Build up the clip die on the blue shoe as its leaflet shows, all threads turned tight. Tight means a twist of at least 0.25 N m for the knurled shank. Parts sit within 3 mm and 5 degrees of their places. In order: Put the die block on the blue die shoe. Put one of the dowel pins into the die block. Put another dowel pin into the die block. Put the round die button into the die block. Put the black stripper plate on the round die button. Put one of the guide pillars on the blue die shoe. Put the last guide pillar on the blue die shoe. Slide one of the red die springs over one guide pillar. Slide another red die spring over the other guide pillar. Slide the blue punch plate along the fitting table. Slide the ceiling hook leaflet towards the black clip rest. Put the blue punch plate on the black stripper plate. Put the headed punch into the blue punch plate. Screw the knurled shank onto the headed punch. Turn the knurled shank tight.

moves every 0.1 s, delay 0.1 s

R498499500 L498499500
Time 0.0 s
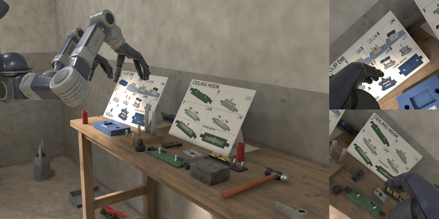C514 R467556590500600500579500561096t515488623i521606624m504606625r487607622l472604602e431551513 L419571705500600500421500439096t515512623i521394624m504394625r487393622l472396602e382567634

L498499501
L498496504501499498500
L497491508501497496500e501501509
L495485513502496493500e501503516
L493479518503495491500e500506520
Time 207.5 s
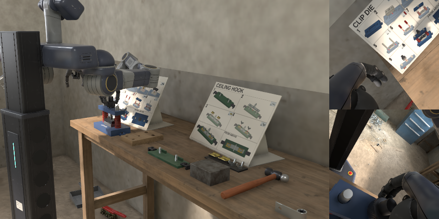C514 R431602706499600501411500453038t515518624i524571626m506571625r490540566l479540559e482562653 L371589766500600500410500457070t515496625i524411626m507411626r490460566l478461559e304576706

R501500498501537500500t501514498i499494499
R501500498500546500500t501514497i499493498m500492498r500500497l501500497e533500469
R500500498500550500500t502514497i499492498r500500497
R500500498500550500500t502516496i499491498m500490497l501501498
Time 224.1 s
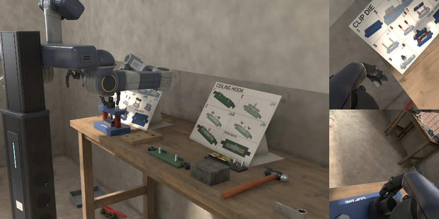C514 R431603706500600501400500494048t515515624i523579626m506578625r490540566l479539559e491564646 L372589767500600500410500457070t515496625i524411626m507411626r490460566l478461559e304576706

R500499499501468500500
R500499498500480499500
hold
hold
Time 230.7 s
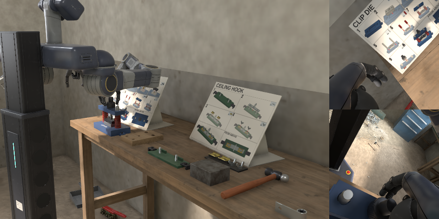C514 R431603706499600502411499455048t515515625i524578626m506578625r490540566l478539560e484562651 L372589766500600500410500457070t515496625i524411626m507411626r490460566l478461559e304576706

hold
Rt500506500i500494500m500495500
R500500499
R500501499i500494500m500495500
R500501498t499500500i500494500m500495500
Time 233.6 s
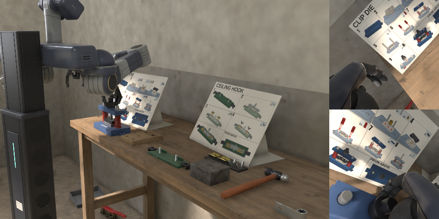C514 R431604706500600498594500534035t516521624i524571626m506571625r490542556l478541551e470539656 L372589767500600500410500457070t515496625i524411626m507411626r490460566l478461559e304576706

R500499498500508500500
hold
hold
Rt502517496r500501499
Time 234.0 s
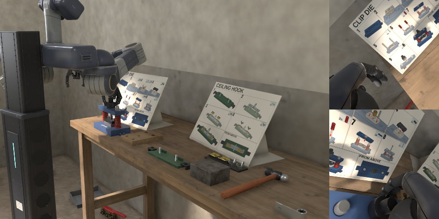C514 R431604706500600498598500518035t516521624i524571626m506571625r490542556l478541551e466539658 L372589766500600500410500457070t515496625i524411626m507411626r490460566l478461559e304576706

Rt501508499i499495499m500496499r500501500
R500499498500498500500t500499500i500501500m500501500r500499500
R500498498500488500500t500498500i500502500m500502500r500499500
R500499498500476500500t500497500i500503500m500503500e513492492
R500499499500464500500t500497500i500503500m500503500
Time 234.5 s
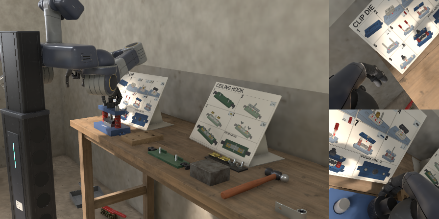C514 R431604706500600498597500525039t516519624i524573626m506573625r490542556l478541551e468538657 L372589767500600500410500457070t515496625i524411626m507411626r490460566l478461559e304576706

R500499499500456500500t499496500i500505500m500504500r500499502l500499501e532490479
R501499498500452500500r500499506l500499503
R500499498500451501500i500502500m500502500r500499505l501498506e539498471
R500499498501451501500
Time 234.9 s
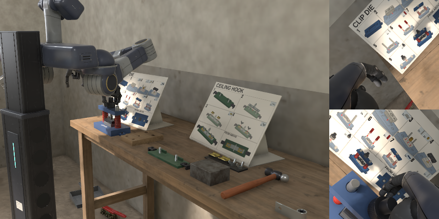C514 R431604706502600498563500578047t516516624i524578626m507577625r490541559l478540552e480534649 L372589766500600500410500457070t515496625i524411626m507411626r490460566l478461559e304576706

R500499498501451501500r500500502l500500503e537509468
R500499499500454501500r500500502l500500503
R500499499500458501500r500500502l500500502e525518477
R501499499501460501500r500500502
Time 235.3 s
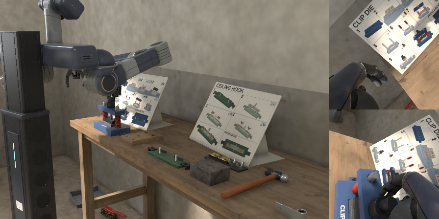C514 R431604705503600499494501600048t515515624i524579626m507578625r490540563l478539558e496537636 L372589766500600500410500457070t515496625i524411626m507411626r490460566l478461559e304576706

R501499500501461501500r500500502l501500501
R501499500500462501500r500500502
R500499499500462500500
R500500499500461500500
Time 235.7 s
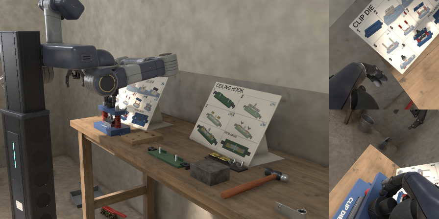C514 R431603706501600501439500579048t515515624i524579626m507578625r490540565l479539559e503549631 L372589766500600500410500457070t515496625i524411626m507411626r490460566l478461559e304576706

R500500498500458500500
R500500498501453500500
R500499499501451500500e475512530
R500500499500451500500
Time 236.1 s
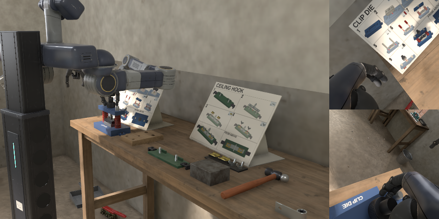C514 R431603706500600502403500526048t515515624i524579626m507578625r490540566l479539560e499563637 L372589766500600500410500457070t515496625i524411626m507411626r490460566l478461559e304576706

R500499499500457499500
R500499498500467499500e473493524
R501499498500480499500
R501499498500492500500
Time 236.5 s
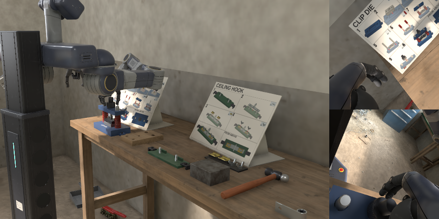C514 R431603706499600501407499464048t515515624i524579626m507578625r490540566l479539560e486563650 L372589767500600500410500457070t515496625i524411626m507411626r490460566l478461559e304576706

hold
hold
R500500499501500499500
hold
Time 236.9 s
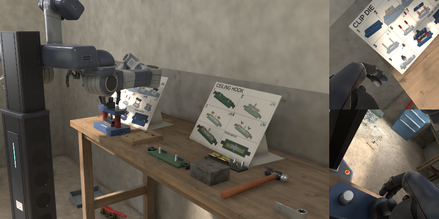C514 R431603705498600501410499457048t515515624i524579626m507578625r490540566l479539560e485562651 L372589766500600500410500457070t515496625i524411626m507411626r490460566l478461559e304576706

hold
Rt500505500i500494500m500495500
R500500499
R500501499t500505500i500494500m500495500
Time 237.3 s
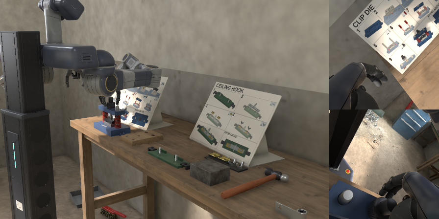C514 R431603706499600502410500457046t515516624i524577626m507577625r490540566l479539560e485562651 L372589766500600500410500457070t515496625i524411626m507411626r490460566l478461559e304576706

Rt500504500i500494500m500495500
R500501498t500499500i500494500m500495500
R500501498500502500500t500503499i499497499m500499499
R501501498500512500500t500512498i499495499m500497499r500500498l500500498
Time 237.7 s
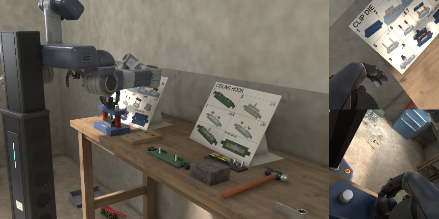C514 R431604706499600502410500457037t515519625i524571626m506571625r490540566l479539560e484562651 L372589766500600500410500457070t515496625i524411626m507411626r490460566l478461559e304576706

R501501499500523500500t501520496i499493498m500494498r500500497
R501500499500536500500t502520496i499491498m499493498r500500497l501500497e527502475
R500500499500545500500t503520496i498489498m499491498r500500497
R500500499501549500500t503519496r500500497l501501497e528494469
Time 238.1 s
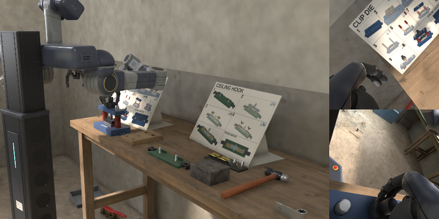C514 R431604706500600502401500489034t514521624i524570626m506572625r490540563l479539557e492563645 L372589766500600500410500457070t515496625i524411626m507411626r490460566l478461559e304576706

R500500499501549500500i498489497r500500497
R501500499500545501500m500491497r500500497l500500498e515473479
R501500499500542501500r500501497l500500498e508461485
R501500498501540500500
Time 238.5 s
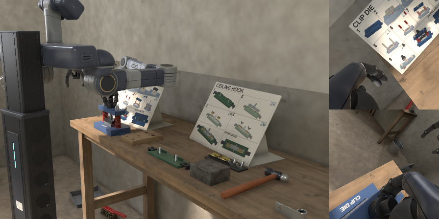C514 R431604706501600501418500558034t515521624i524570626m506571625r490540560l479540554e502557633 L372589766500600500410500457070t515496625i524411626m507411626r490460566l478461559e304576706

R501500498501538500500
R501501498500537500500r500501498l500501499e490479507
R500501498499539500500e490505516
R500500498499543500500e485510524
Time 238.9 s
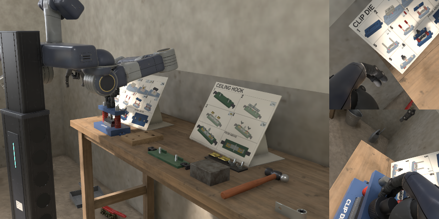C514 R431604706502600501464500593034t515522624i524571625m506571625r490541557l479540552e501542632 L371589766500600500410500457070t515496625i524411626m507411626r490460566l478461559e304576706

R501501498500547499500r499501499l500501499
R501501498500549499500
R501500498500550499500e462494534
R501501498499550499500e458491532
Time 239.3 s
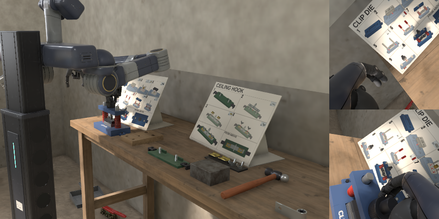C514 R431604706501600500531500595034t515522624i524571625m506571625r490542556l478542551e491544643 L372589766500600500410500457070t515496625i524411626m507411626r490460566l478461559e304576706

R501500498499550499500e457495529
R501500498499549499500e458498525
R500501497499542499500e464493517
R500500497500531499500e472490510
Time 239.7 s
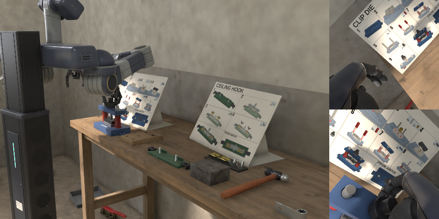C514 R431604706500600498588500548034t515521624i524570625m506571625r490542556l478542551e474541655 L372589766500600500410500457070t515496625i524411626m507411626r490460566l478461559e304576706

R500500497500519500500e483493505
hold
hold
Rt502518496m500492498r500501500
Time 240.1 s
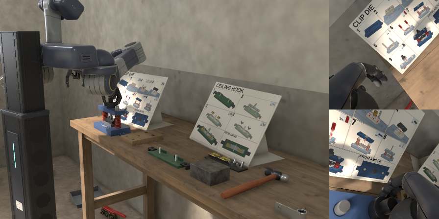C514 R431604706500600498598500518034t516521624i524571625m506571625r490542556l478542551e466538658 L372589767500600500410500457070t515496625i524411626m507411626r490460566l478461559e304576706

R500500498t501509498i499495499m500496499
R500499498500498500500t499500500i500501500m500501500r500499500
R500499498500488500500t500499500i500502500m500502500r500499500
R500499498500475500500t500497500i500503500m500503500
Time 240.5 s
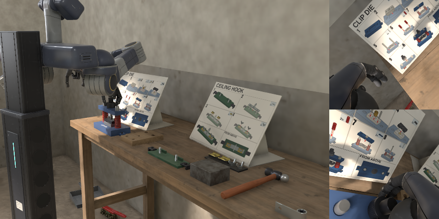C514 R431604706500600498598500521037t516520625i524572626m506572625r490542556l478542551e466538658 L372589766500600500410500457070t515496625i524411626m507411626r490460566l478461559e304576706

R500499499500462500500t500496500i500503500m500503500e524489485
R500499499500453500500t499495500i500505500m500505500r500499502l500499502
R500499498500450500500t499497500r500499503l500499503e538493473
R500500498500449501500r500499507l501497504e540497469
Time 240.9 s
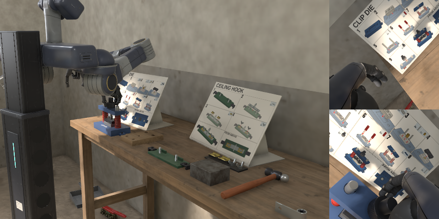C514 R431604706502600498568500573046t516515625i524577626m506577625r490541557l478541552e476534651 L372589766500600500410500457070t515496625i524411626m507411626r490460566l478461559e304576706

R500499499500448501500l501499505
R499499499501449501500e539511467
R500499498501454501500r500500502l500500503
R500499499501460501500r500500502
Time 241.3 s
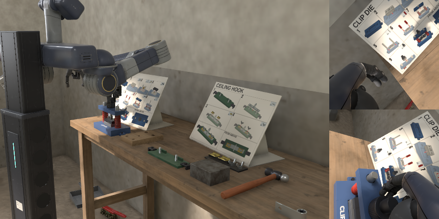C514 R431604705503600499498501600048t515515624i524578626m506578625r490541563l479540558e493535638 L372589766500600500410500457070t515496625i524411626m507411626r490460566l478461559e304576706

R500498500501462501500r500500502e517520485
R500499499500463501500l501500501
R501499499500464501500r500500501
R501499499501462500500
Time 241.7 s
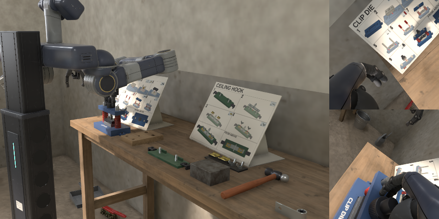C514 R431604706502600500443501582048t515515624i524578626m506578625r490540565l479539559e502544631 L372589766500600500410500457070t515496625i524411626m507411626r490460566l478461559e304576706

R501500499501459500500
R500500499500456500500
R500500499500453500500
R500500499500450500500e473511532
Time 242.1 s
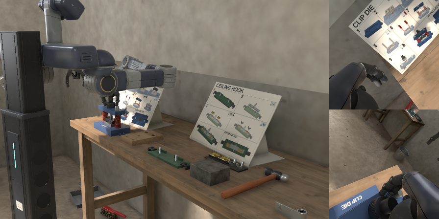C514 R431604706501600501405500533048t515515624i524578626m506578625r490540566l479539560e501560635 L372589766500600500410500457070t515496625i524411626m507411626r490460566l478461559e304576706

R500500498500448500500
R500499498501451499500
R500499499501462499500e467492528
R500499499500474499500
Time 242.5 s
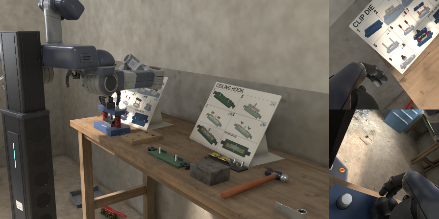C514 R431604706498600502408499460048t515515624i524578626m506578625r490540566l479539560e487563649 L372589767500600500410500457070t515496625i524411626m507411626r490460566l478461559e304576706

R501499498500487499500
hold
hold
hold
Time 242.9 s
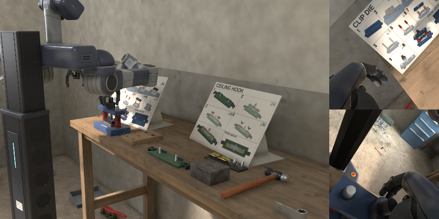C514 R431604706499600501416500445048t515515624i524578626m506578625r490540566l479539560e481561653 L372589766500600500410500457070t515496625i524411626m507411626r490460566l478461559e304576706

Rt500505500i500495500m500495500
hold
Rt500505500i500495500m500495500
Rt500505500i500494500m500495500
Rt500499500i500494500m500495500
